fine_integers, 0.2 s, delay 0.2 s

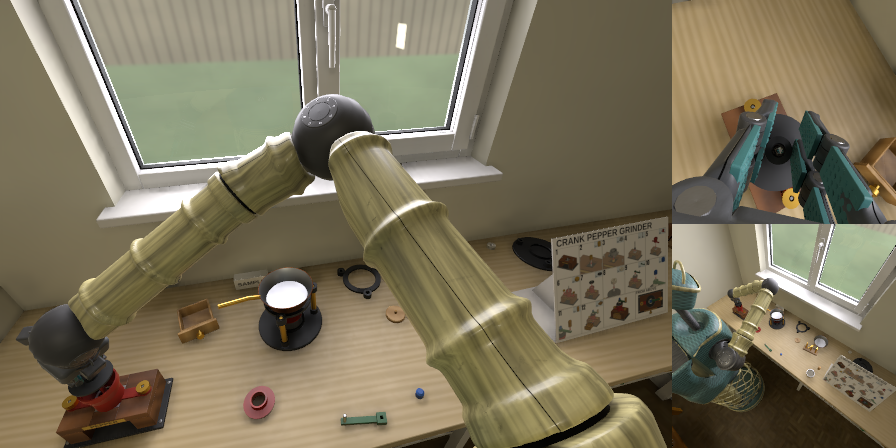R 545 427 195, 33 45 -83, 81 -59 0, 25. Base. Camera 136 -16 782, 79 -15 -59, -18 -98 0
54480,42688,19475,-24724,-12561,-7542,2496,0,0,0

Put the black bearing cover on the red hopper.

54407,42617,18465,-24718,-12564,-7540,1526,8,0,-1
